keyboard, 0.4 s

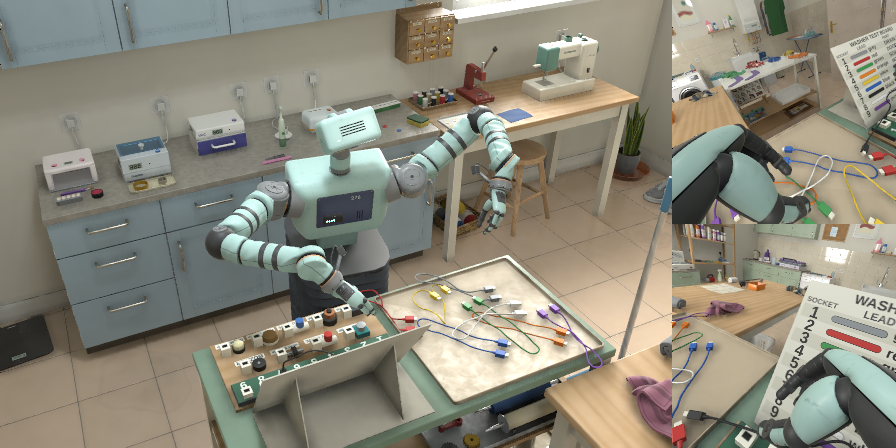R 58 1144 1335, 48 82 32, 54 1 -84, 15, tips 12 20 105, 13 59 106, 5 36 62. L 401 1073 1601, -48 87 -13, -26 0 96, 15, tips 12 -20 104, 13 -59 105, 6 -36 62. Base. Camera 1320, -1 55 84, 100 2 0

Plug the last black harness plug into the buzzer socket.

R> x1 B -4 15 8.0
